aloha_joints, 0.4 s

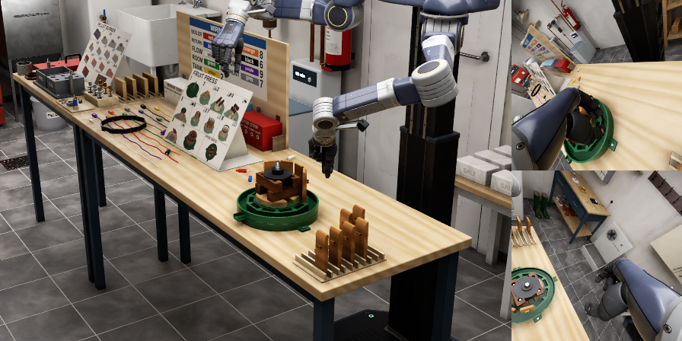R joints 62 91 -72 103 88 -71 11, 500 -212 433, 0 0 -100, 86 50 0, 28, tips 15 17 125, 15 77 125, 6 44 74, -10 40 66, -21 39 60. L joints 38 78 -113 88 119 -60 -91, 366 81 181, 0 -1 -100, 60 80 -1, 17, tips 15 -31 124, 24 -62 125, 6 -63 126, -10 -40 66, -22 -40 59. Torso joints 787. Base. Camera 1618 1647 979, -50 -78 -37, -84 54 -1
[0.664, 1.357, -1.976, 1.541, 2.074, -1.053, -1.584, 0.17, 0.015, -0.031, 0.124, 0.024, -0.062, 0.125, 0.006, -0.063, 0.126, -0.010, -0.040, 0.066, -0.022, -0.040, 0.059, 1.086, 1.583, -1.263, 1.790, 1.530, -1.234, 0.191, 0.29, 0.015, 0.017, 0.125, 0.015, 0.077, 0.125, 0.006, 0.044, 0.074, -0.010, 0.040, 0.066, -0.021, 0.039, 0.060, 0.787, 0.000, 0.000, 0.000]

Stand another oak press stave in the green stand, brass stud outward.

[0.616, 1.375, -1.994, 1.396, 2.065, -1.372, -2.063, 0.20, 0.015, -0.030, 0.124, 0.024, -0.063, 0.125, 0.006, -0.064, 0.126, -0.010, -0.040, 0.066, -0.021, -0.040, 0.059, 1.087, 1.582, -1.264, 1.792, 1.528, -1.234, 0.191, 0.29, 0.015, 0.017, 0.125, 0.014, 0.076, 0.125, 0.006, 0.043, 0.075, -0.010, 0.040, 0.066, -0.021, 0.039, 0.060, 0.788, 0.000, 0.000, 0.000]
